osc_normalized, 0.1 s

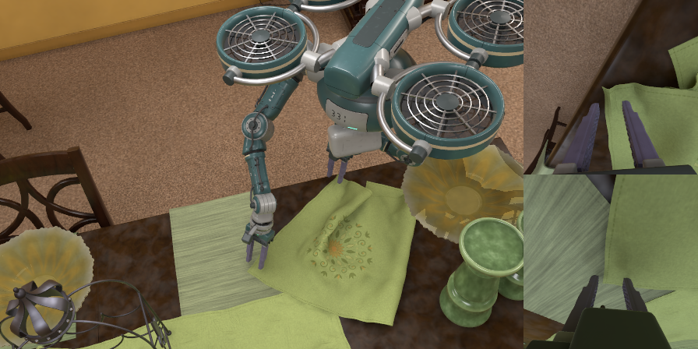R 474 -126 33, 41 -1 -91, 2 100 0, 36. L 71 -72 31, 27 -3 -96, 16 99 2, 33. Camera 976 459 1510, -43 -41 -80, -56 82 -12

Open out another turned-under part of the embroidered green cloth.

[-0.001, -0.001, -0.019, 0.000, 0.000, 0.000, 0.10, 0.002, -0.001, -0.022, 0.000, 0.000, 0.000, 0.16]
